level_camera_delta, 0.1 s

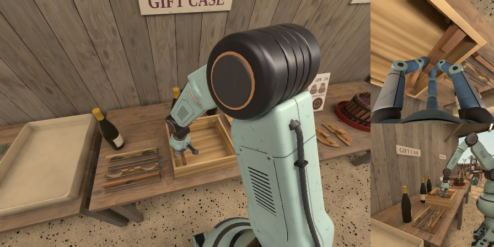R -24 628 374, -1 99 11, -96 2 -28, 6, tips 0 -18 146, 2 5 144, -8 5 143. Base. Camera 1563, 0 75 66, 100 0 0

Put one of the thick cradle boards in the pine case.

R500525500500500500510t500524486i477482478m523486481
